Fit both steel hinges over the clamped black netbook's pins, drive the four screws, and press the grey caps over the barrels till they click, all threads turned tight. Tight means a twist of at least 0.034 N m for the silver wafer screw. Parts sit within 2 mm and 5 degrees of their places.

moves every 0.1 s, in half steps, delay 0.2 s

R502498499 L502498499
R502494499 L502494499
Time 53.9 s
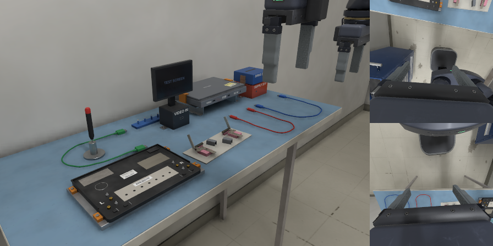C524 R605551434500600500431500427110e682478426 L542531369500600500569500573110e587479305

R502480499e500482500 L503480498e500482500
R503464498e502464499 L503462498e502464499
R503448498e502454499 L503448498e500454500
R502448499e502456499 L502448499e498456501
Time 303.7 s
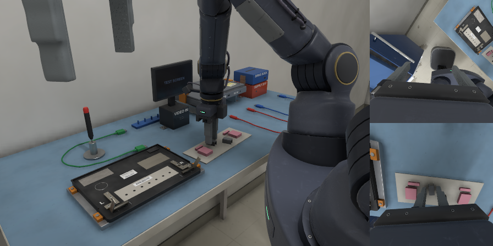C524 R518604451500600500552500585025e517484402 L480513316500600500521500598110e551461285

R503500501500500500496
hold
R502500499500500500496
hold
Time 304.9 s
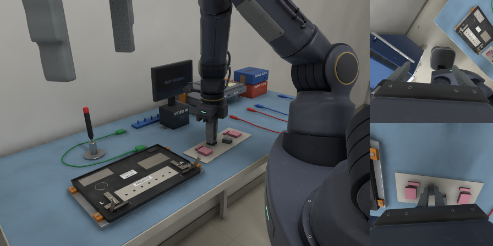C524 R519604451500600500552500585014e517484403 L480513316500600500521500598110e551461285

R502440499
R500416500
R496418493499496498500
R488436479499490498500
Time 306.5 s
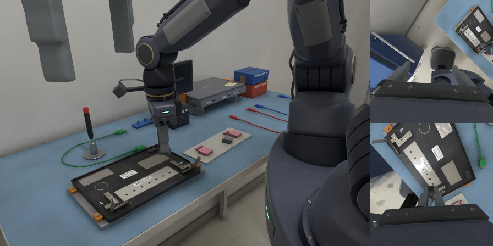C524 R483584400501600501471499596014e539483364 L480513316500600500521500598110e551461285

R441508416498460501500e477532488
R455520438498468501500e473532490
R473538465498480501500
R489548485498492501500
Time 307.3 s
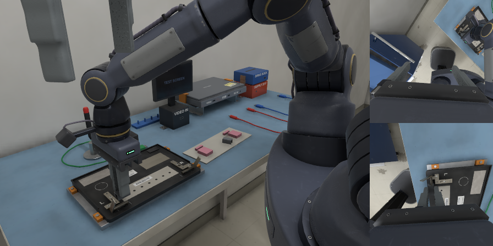C524 R465594373500600500433500574014e531495359 L480513316500600500521500598110e551461285

hold
R504498502
hold
hold
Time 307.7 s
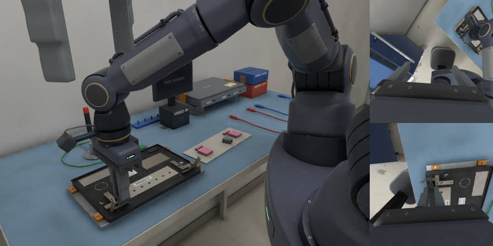C524 R465595373500600500433500574014e530496359 L480513316500600500521500598110e551461285

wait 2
R503504501
R504508502500498500500
R502510503
R502512503
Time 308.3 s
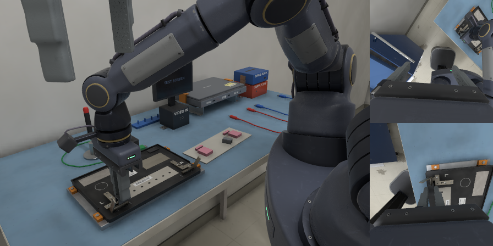C524 R465596373500600500433500574014e530496359 L480513316500600500521500598110e551461285

R501514502
R503514501
R503510501
R503506501
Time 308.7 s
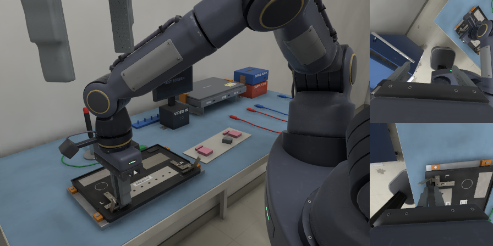C524 R465599373500600500433500574014e529497358 L480513316500600500521500598110e551461285

hold
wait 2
R504504502500500500510
hold
hold
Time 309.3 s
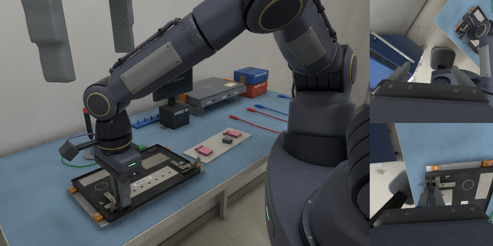C524 R465599373500600500433500574014e529498358 L480513316500600500521500598110e551461285

hold
hold
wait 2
R501492502
R501486502
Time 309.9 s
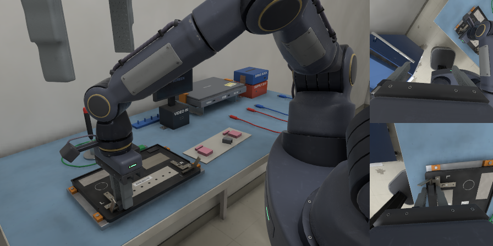C524 R465600373500600500433500574024e529498358 L480513316500600500521500598110e551461285

R501484502
R503486501
hold
hold
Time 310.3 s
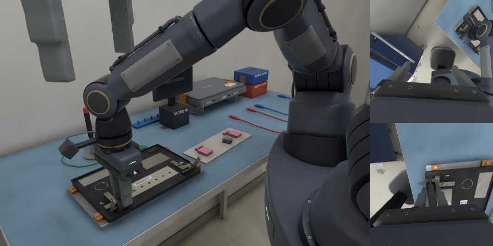C524 R465598373500600500433500574024e529497359 L480513316500600500521500598110e551461285

hold
R501498502500500500483
hold
hold
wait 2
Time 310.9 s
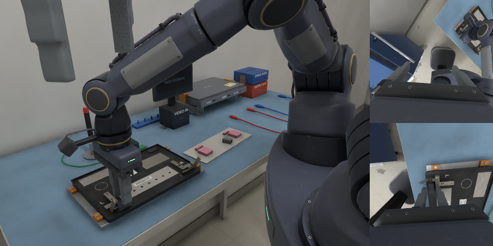C524 R465597373501600500433500574024e529497359 L480513316500600500521500598110e551461285

hold
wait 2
R503502501
R503506501
R504508502
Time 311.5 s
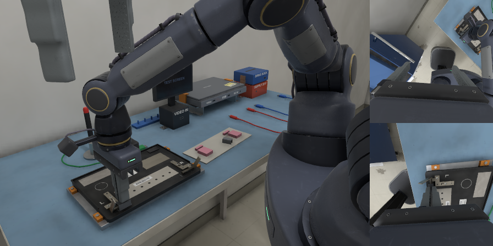C524 R465597373501600500433500574004e529497359 L480513316500600500521500598110e551461285

R502508503
hold
R503502501
hold
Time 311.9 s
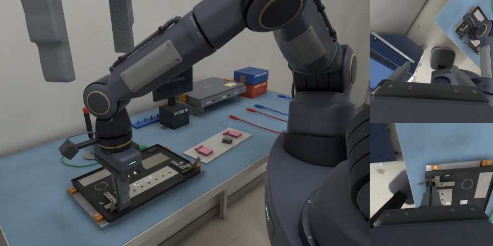C524 R465599374500600500433500574004e529498359 L480513316500600500521500598110e551461285

hold
R503504501
R503506501
R503512501
R503516501
R503516501
R503516501
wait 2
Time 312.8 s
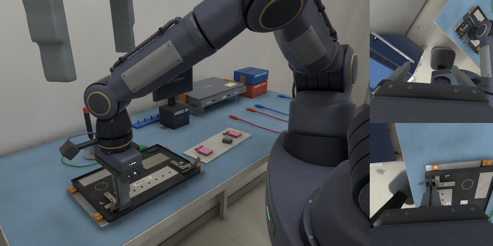C524 R465599373500600500433500574004e529498359 L480513316500600500521500598110e551461285

R503506501
R503492501500500500524
R503462501
R504434502e524470502
R515434514499506503500e527468503
R530456531500514500500
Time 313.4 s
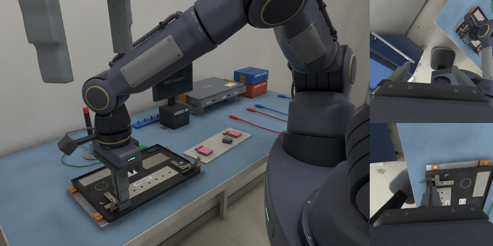C524 R465594373500600500433500574012e530496359 L479514316500600500521500598110e551461285

R554478561500528500500
R574492589500538500500
R590500605500544500500
R592500609500546500500e517466522
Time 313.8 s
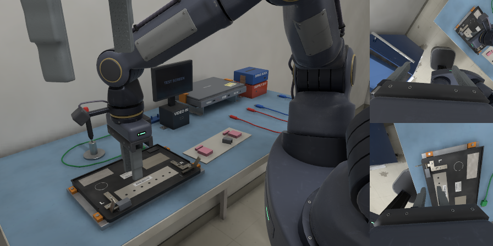C524 R473587383500600500444500583028e536489360 L480513316500600500521500598110e551461285

R596500611500548500500
R596498611502548499500
R593500610502548499500
R593500610502548499500
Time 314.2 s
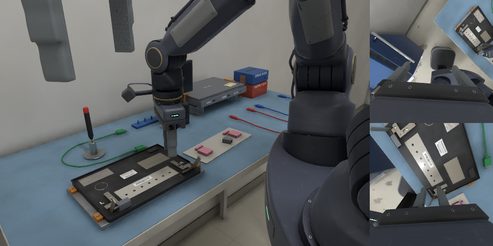C524 R492587405499600499475500597028e540481366 L480513316500600500521500598110e551461285

R595500614500548500500
R594500612500548500500e477484564
R594500612502548499500e471488570
R591500607502546499500e470490580
